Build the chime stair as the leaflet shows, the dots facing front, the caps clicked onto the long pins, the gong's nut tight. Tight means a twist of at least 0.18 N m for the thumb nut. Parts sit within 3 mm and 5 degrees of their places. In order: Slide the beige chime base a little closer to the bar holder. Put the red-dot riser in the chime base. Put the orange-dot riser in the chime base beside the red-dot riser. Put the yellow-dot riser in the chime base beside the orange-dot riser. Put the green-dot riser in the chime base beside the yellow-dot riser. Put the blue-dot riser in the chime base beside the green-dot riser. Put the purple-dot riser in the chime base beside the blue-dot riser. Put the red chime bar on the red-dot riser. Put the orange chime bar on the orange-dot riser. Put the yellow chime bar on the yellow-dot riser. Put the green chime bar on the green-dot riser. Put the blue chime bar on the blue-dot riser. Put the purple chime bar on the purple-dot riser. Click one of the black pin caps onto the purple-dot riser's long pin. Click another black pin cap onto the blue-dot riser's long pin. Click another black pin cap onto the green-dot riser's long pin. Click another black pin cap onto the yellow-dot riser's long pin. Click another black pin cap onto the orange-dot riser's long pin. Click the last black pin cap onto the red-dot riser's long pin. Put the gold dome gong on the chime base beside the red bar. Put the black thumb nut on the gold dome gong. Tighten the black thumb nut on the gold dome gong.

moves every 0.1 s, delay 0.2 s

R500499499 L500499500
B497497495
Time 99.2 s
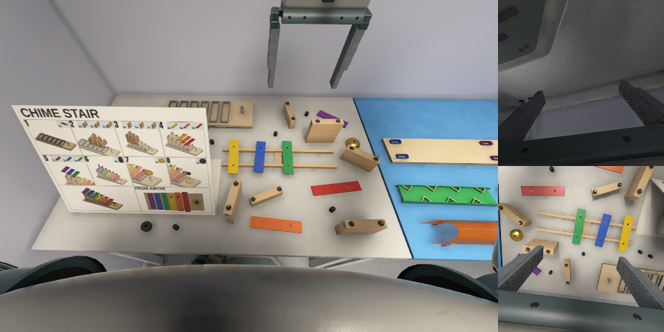C558 R529571348500600500400500503128e610514324 L461756300518578560403503526128e430647198 E501558

B490488484
B481477468
B471468454
B464461443
B461457438
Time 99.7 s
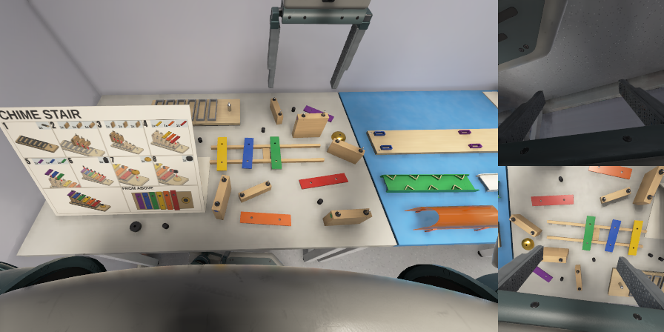C558 R530571347500600500400500503128e611513323 L462756299519578559404503526128e431647197 E501558

B461456437
B463460441
B468466449
B476474461
B486484477
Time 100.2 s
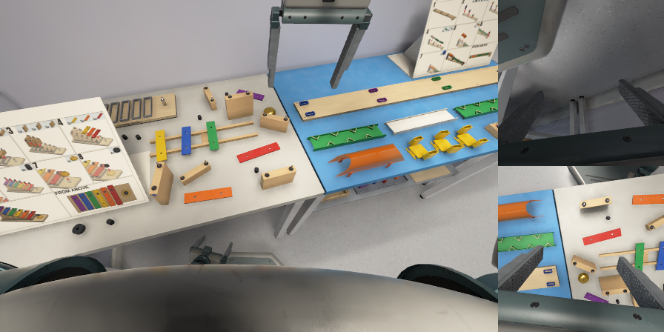C558 R529571348499600500400499503128e609514325 L460755300518578560403502526128e429647198 E501558

hold
hold
R497500501
hold
hold
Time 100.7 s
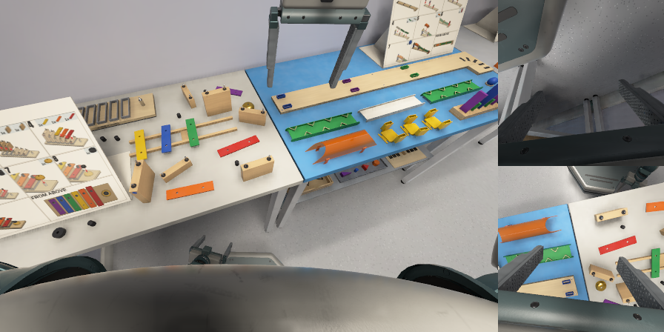C558 R529572348500600500400500503128e610514324 L461756300518578559403503526128e431647198 E501558

hold
hold
hold
hold
L499498498499499499500
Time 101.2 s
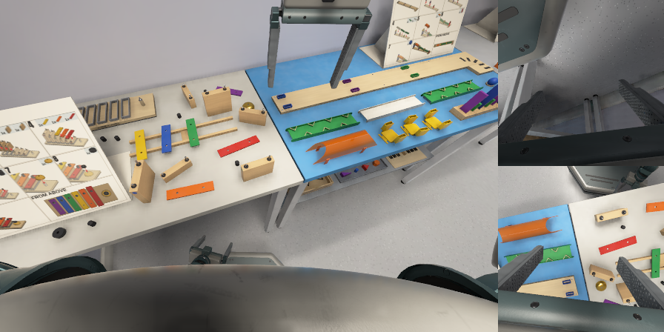C558 R529571348500600500400500503128e610514324 L461755300518578560403503526128e430647198 E501558

L496495495497497497500
L493492490495494495500
L491487484492491492500e493493485
L491482478489489489500e492490480
L492475473486487486500
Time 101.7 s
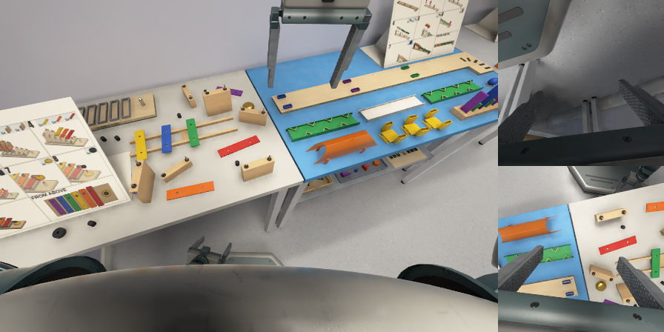C558 R529571348500600500400500503128e610514324 L459753298519580557402508520128e428646196 E501558

L496467468484487484500
L502459464483488481500e483481472
L509450460482490478500e482479470
L517441457481492476500e482477469
L523432454481495475500e480475470
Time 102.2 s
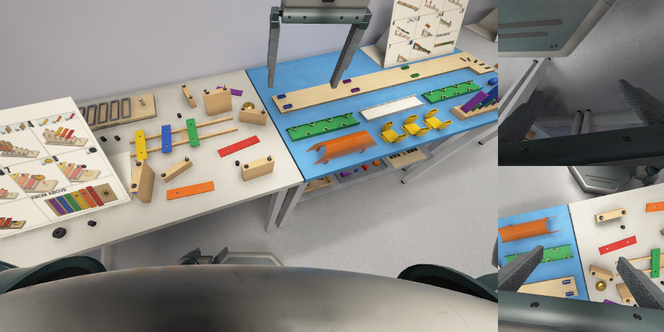C558 R529571348500600500400500503128e610514324 L458740285529586542405532499128e423640185 E501558

L528424452481499475500e480474471
L531419451482502475500e480474473
L531418451484505476500e480475476
L529420453486507478500e481477479
L526426456488508481500e483479482
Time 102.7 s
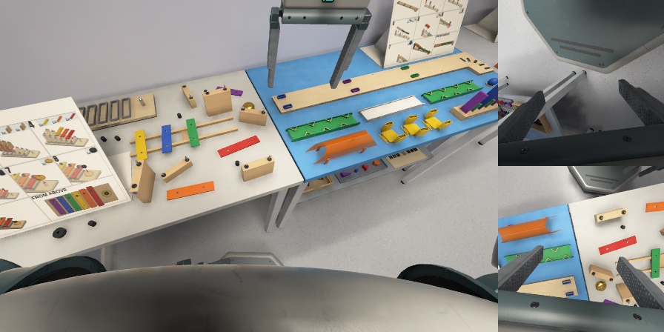C558 R529571348500600500400500503128e610514324 L468711267555580522421559484128e416629173 E501558

L521436461490508484500e486483486
L517449469492507487500e489487490
L511464477495506491500e492491494
L506479487
hold
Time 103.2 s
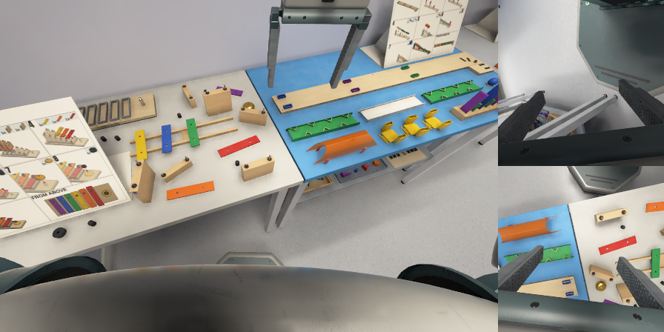C558 R529571348500600500400500503128e610514324 L476687252572569506432572482128e411622167 E501558

hold
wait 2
R500498499 L500499499
R500495499e500497500 L500496499e500497500
R500490499e500491500 L500490499e500491500
R500483499e500484500 L500483500e500484501
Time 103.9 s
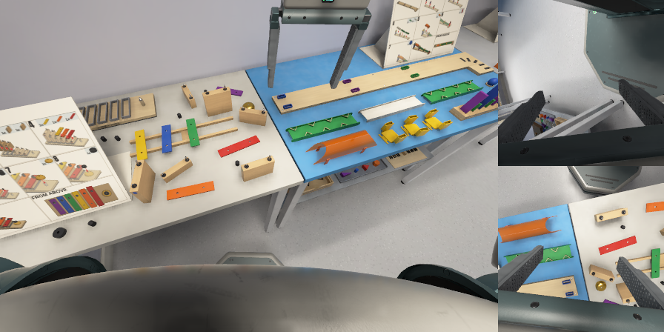C558 R529571348500600500400500503128e610514324 L477685251573568504434573483128e410622166 E501558

R500476499e500477500 L500477500e500478501
R500470499e500473500 L500471500e499474501
R500466499e499470499 L500466499e499472500
R500467498e499471500 L500467499e499472500
R500469498e500472500 L500469499e499472500
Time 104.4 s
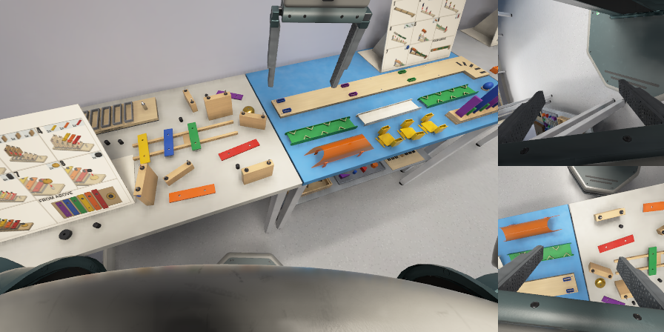C558 R529571348500600500400500503128e610512324 L477684251573568504434573483128e410620166 E501558

R500471499e500472500 L500471499e500472500
R500471499e500472500 L501471499e500472500
R500472499e500472500 L501472499e500473501
R500471499e500473500 L500472500e500473501
R500472499e500473500 L500473500e500473501
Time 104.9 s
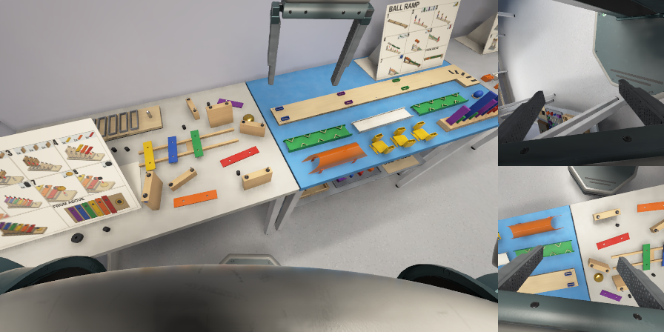C558 R529569348500600500400500503128e610512324 L477683250573568504434573483128e410620166 E501558

R500471499e500473500 L500472500e500473501
R500471499e500473500 L500472499e500473500
R500473499e500474500 L500473499e500473500
R500473499e500473500 L500473499e500473500
R500472499e500473500 L500472499e500473501
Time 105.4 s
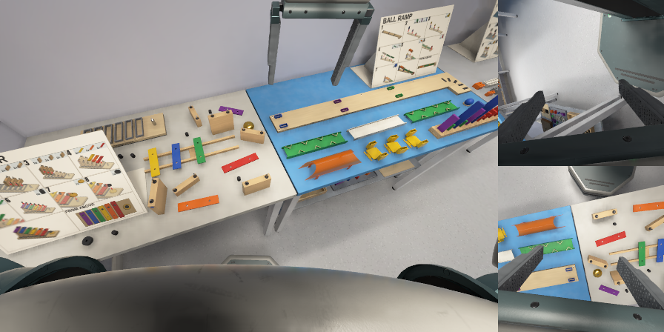C558 R529569348500600500400500503128e610512324 L477683251573568504434573483128e410620166 E501558

R500472499e500473500 L500472499e500473501
R500472498e500473500 L500473499e500473501
R500472498e500473500 L500473499e500473501
R500473498e500474500 L500474499e500473501
R500476499e500475501 L500476499e501474501
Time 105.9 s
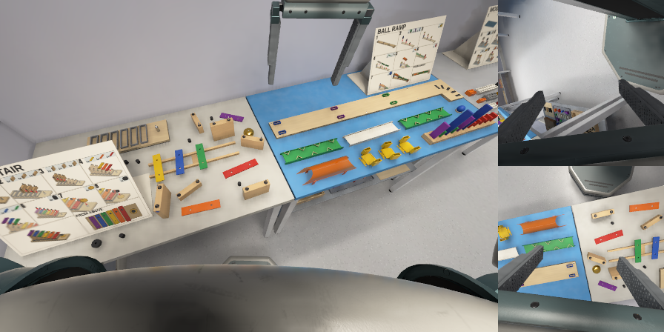C558 R529569348500600500400500503128e610512324 L477683251573568504434573483128e410620166 E501558

R500482499e501480501 L500482499e502478501
R500489499 L500489500e502486501
hold
hold
hold
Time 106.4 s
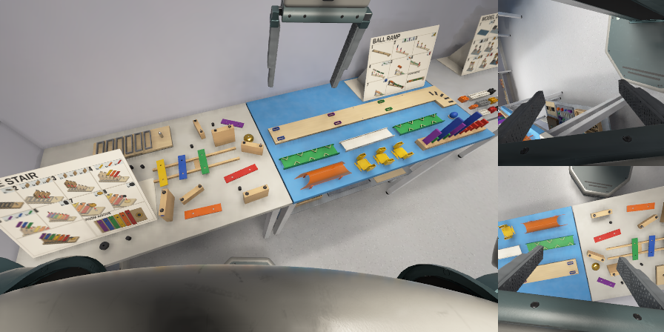C558 R529571348500600500400500503128e610514324 L477685251573568504434573483128e411622167 E501558

hold
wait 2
L501498501500500499500
L503497504
L504497506501501499500
L506496509501502498500e495509511
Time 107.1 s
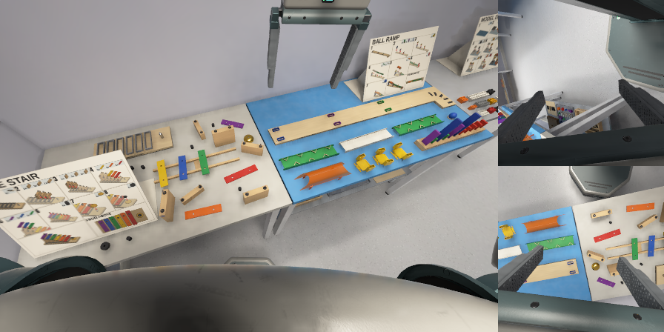C558 R529571348500600500400500503128e610514324 L477684251574567504434573483128e410622167 E501558

L507495511501502498500e492511515
L508494513501502497500e491513518
L509493515501503497500e491515520
L510492517502503497500e491516523
L511491519502504497500e490517526
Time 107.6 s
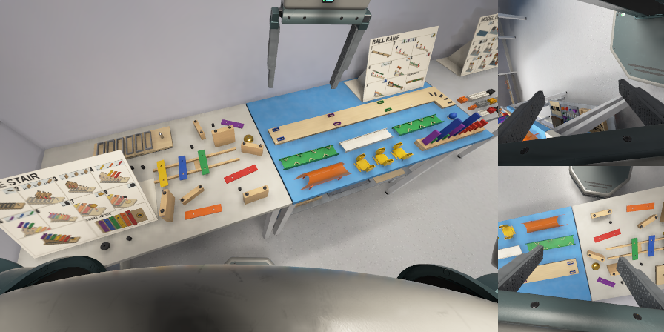C558 R529571348500600500400500503128e610514324 L480683256576565503436575485128e408626172 E501558

L513490520502504497500e489518529
L513489522502504497500e488519533
L513488522502505497500e487520536
L513487523502505497500e486520539
L513486523502506497500e486519542
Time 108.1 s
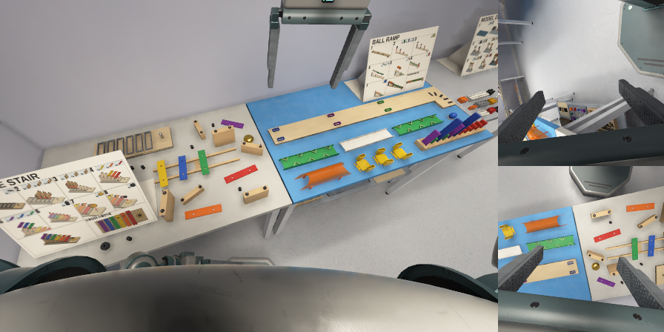C558 R529571348500600500400500503128e610514324 L485679264578562500438578491128e404634184 E501558

L512485523502507497500e485518546
L511484524502507498500e484517549
L510484524502507499500e483516552
L509484524501507500500e483514554
L507484523501508500500e482511557
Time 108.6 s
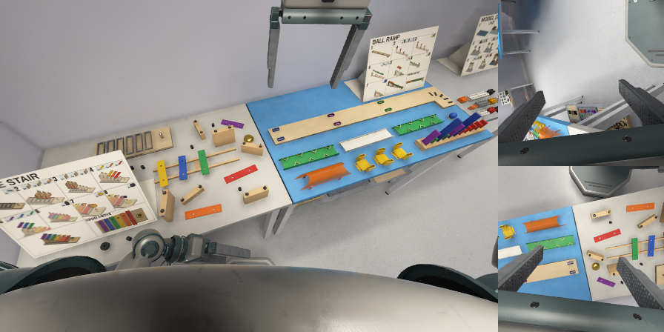C558 R529571348500600500400500503128e610514324 L490673274580560494440580498128e398641202 E501558

L506484522501508501500e482508559
L504484522501508502500e481505561
L502484522501508503500e481502562
L499484522501508504500e480499563
L496485522501508505500e480495564
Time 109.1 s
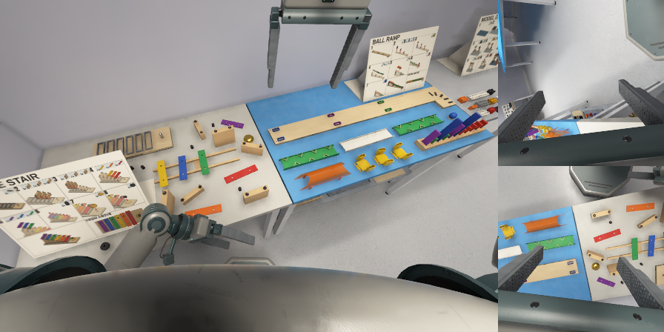C558 R529571348500600500400500503128e610514324 L492667283578562487439579506128e391644225 E501558

L494485522501507506500e480491564
L491486522501506507500e480487564
L489486522501506508500e480483563
L486486523501505510500e480479563
L483486523500504511500e480475561
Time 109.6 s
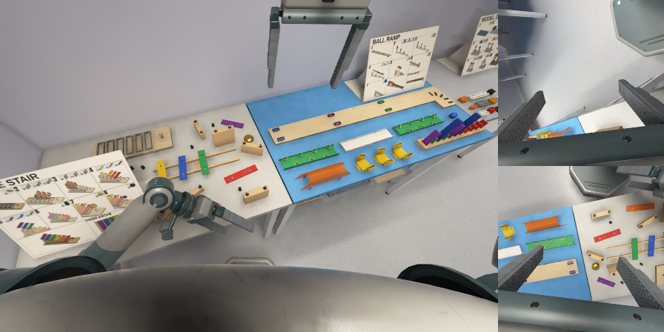C558 R529571348500600500400500503128e610513324 L490662292570568480433573513128e383640249 E501558

L480486524500503511500e480471559
L478486524500502512500e480468556
L475485524501501512500e481465552
L474485525501500513500e481462550
L471484525501499514500e481459547
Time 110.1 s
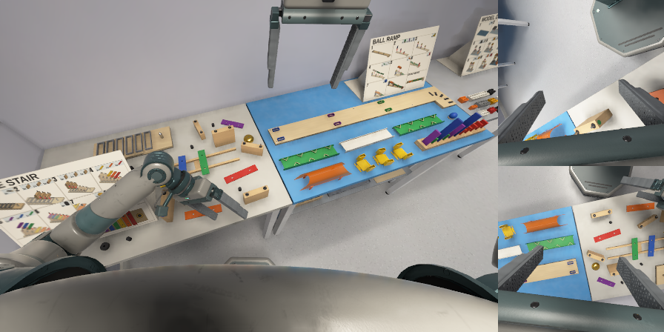C558 R529571347500600500400500503128e610513323 L482656302558579478423561517128e376629272 E501558

L469483525501498514500e481457544
L468482525501497514500e482456540
L467482525501496514500e482455536
L466480524501495514500e482455531
L466479524502494513500e483454527
